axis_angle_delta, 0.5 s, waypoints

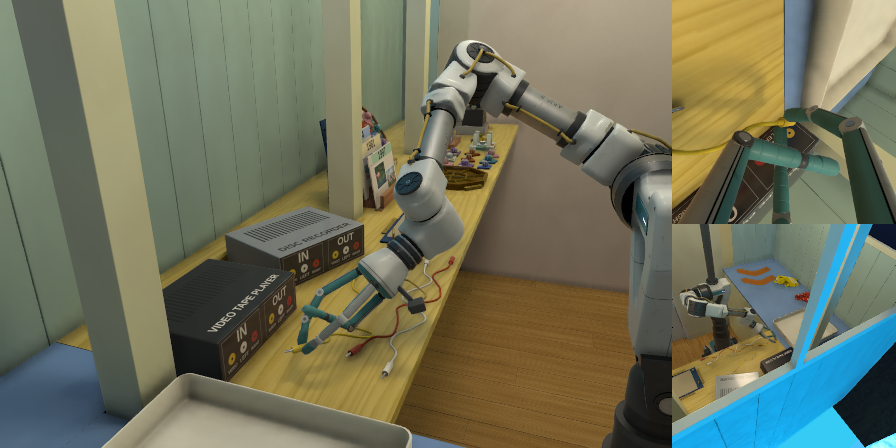R 558 224 65, 59 57 -58, 42 40 81, 35, tips 0 52 156, 10 1 202, -10 1 201. Camera 237 888 553, 35 -87 -36, -93 -36 -3

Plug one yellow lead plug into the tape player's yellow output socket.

position: 3.9 -7.5 -1.6; rotation: 0.00 -0.01 -1.00 32.3; gripper: 2.0; thumb: 0.0 0.0 0.1; index: -0.9 -0.2 -0.3; middle: 0.9 -0.1 -0.3
